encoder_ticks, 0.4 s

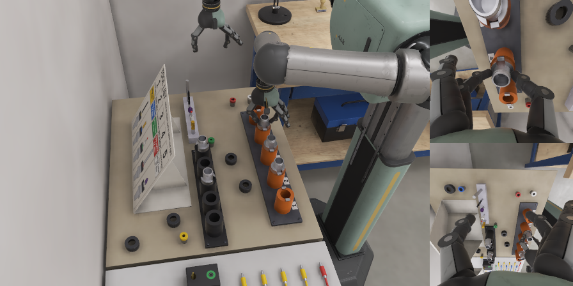R joints 136 71 -140 120 -78 9 -46, 419 -408 1136, 0 1 -100, -100 1 0, 93, tips 0 -58 145, 23 103 129, 0 52 147, -23 102 129. L joints 90 -21 -115 93 -65 3 5, 287 -157 975, -8 3 -100, 94 -33 -8, 32, tips 0 26 144, 23 -82 144, 0 -24 146, -23 -81 143. Torso joints 904. Base. Camera 706 761 1951, -17 -65 -74, -97 24 1
3594,2859,460,3408,1155,2153,1519,93,0,-58,145,23,103,129,0,52,147,-23,102,129,3069,1804,742,3108,1307,2081,2102,32,0,26,144,23,-82,144,0,-24,146,-23,-81,143,904,0,0,2048

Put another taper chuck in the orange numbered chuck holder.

3546,2806,481,3422,1200,2152,1553,66,0,-47,145,23,102,129,0,35,146,-23,102,129,3110,1846,788,3172,1278,2098,2125,48,0,34,145,23,-101,130,0,-32,146,-23,-101,130,904,0,0,2048
